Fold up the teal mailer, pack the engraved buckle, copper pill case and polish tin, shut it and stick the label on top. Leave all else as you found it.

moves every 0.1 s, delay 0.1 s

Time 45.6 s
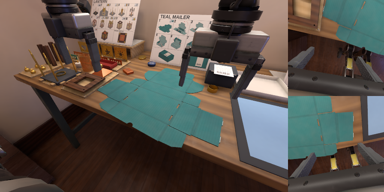C537 R539543311500600500590500456110e589498260 L455537334500600500590500456110e399494290 E526538

hold
R500499500 L500499500
R500495500e500495500 L500495500e500495500
R500489500e500489500 L500489500e500489500
R500484500e500484500 L500484500e500484500
R500481500e500481500 L500480500e500481500
R500477500e499479500 L500476500e501478500
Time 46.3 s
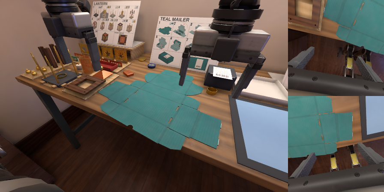C537 R539543311500600500590500456110e589498260 L455537334500600500590500456110e399494290 E526538

R500475500e499478500 L500476500e501478499
R500477500e499479500 L500477500e501478499
R500481500e500480500 L500481500e500480500
R500481500e500480500 L500482500e500481501
R500480500e500480500 L500481500e500481500
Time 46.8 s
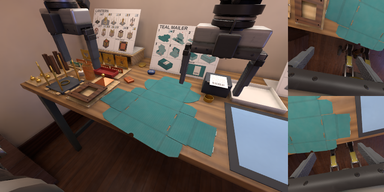C537 R539541311500600500590500456110e589498260 L455535334500600500590500456110e399493290 E526538

R500481500e500481500 L500480500e500481500
R500480500e500481500 L500480500e500480500
R500481500e500481500 L500481500e500480500
R500481500e500480500 L500480500e500480500
R500481500e500480500 L500481500e500481500
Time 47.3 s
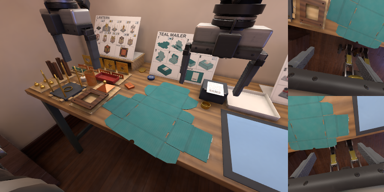C537 R539541311500600500590500456110e589497260 L455536334500600500590500456110e399492290 E526538

R500480500e500481500 L500481500e500481500
R500482500e501482500 L500482500e500481500
R500482500e501481500 L500481500e500481500
R500480500e500480500 L500480500e500480500
R500479500e500479500 L500480500e500480500
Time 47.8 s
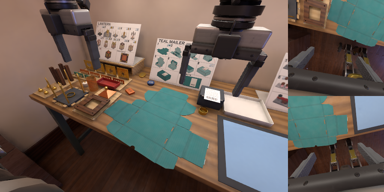C537 R539542311500600500590500456110e589497260 L455536334500600500590500456110e399492290 E526538

R500480500e500480500 L500481500e500480500
R500481500e500481500 L500481500e500481500
R500481500e500481500 L500481500e500481500
R500483500e501481500 L500482500e499482501
R500487500e502482501 L500487500e498483501
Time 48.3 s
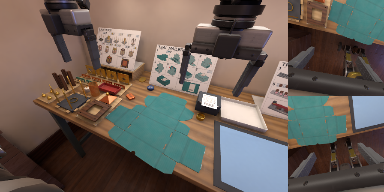C537 R539541311500600500590500456110e589497260 L455536334500600500590500456110e399493290 E526538

R500492500e501489500 L500492500e499489501
hold
hold
hold
hold
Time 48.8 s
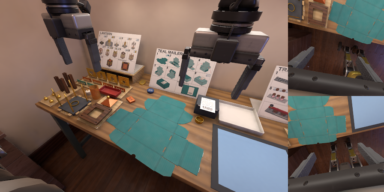C537 R539543311500600500590500456110e589498260 L455537334500600500590500456110e399494290 E526538

hold
B501500497
B503500488
B505500476
R502500500 B508500464
R502500500 L502500501 B511499453
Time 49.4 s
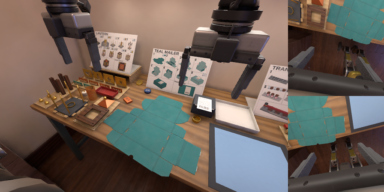C537 R539543311500600500590500456110e590498259 L455537334500600500590500456110e401494292 E526538

B513499444
B514499437
B515499431
B516499427
R501500500 B517499425
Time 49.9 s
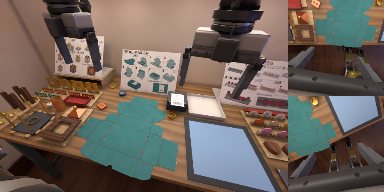C537 R540543311500600500590500456110e590498260 L455537334500600500590500456110e399494290 E526538

L501500500 B517499426
B516499428
B515499431
B514499437
B512499445
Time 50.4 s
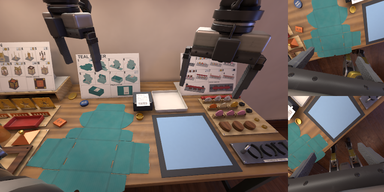C537 R540543311500600500590500456110e590498260 L455537334500600500590500456110e399494290 E526538

L499500500 B510500455
B508500465
L498500499 B506500476
R499500500 B503500488
R498500500 B497500493
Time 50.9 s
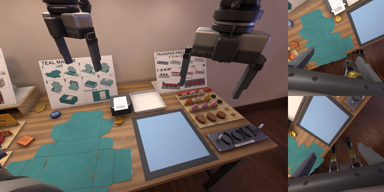C537 R540543311500600500590500456110e590498260 L455537334500600500590500456110e399494290 E526538

B488500485
L499499498 B477501470
R501499498 L500498498 B467501456
R501499498 L501499499 B458502445
R501499498 B452503437
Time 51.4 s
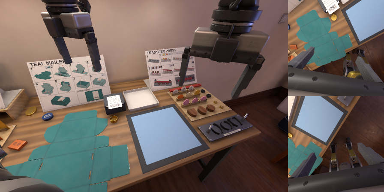C537 R539543311500600500590500456110e589498255 L455537334500600500590500456110e400494290 E526538

B448503431
B447503429
B449503431
B453503437
B459503445
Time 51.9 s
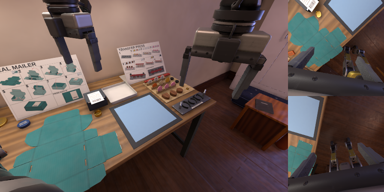C537 R540543311500600500590500456110e589498256 L455537334500600500590500456110e400494290 E526538

B467502456
B477501469
R500501502 L500501501 B488500483
R499501503 L499501501 B497500497
B500500509
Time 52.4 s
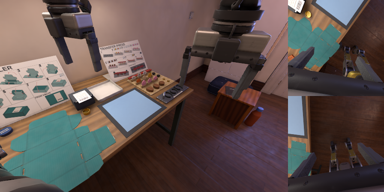C537 R540543311500600500590500456110e589498261 L455537334500600500590500456110e399494290 E526538

B500500517
B499500525
L499499499 B498500533
B498500541
R499500500 B498500548
